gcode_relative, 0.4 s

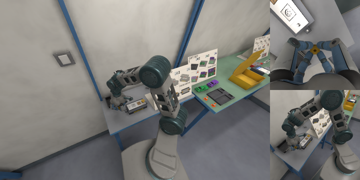R 459 163 93, 0 0 -100, -32 95 0, 21, tips 0 -20 156, 20 0 157, 0 20 157, -20 0 156. Base. Camera 17 145 761, 66 -15 -74, -23 -97 0

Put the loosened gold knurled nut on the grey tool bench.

G91 G1 X-10.8 Y48.0 Z-0.5 A-0.1 B-0.3 C-49.0 S6.3
M100 (index) -0.7 -1.0 -1.2
M100 (ring) 0.3 -0.5 -1.0
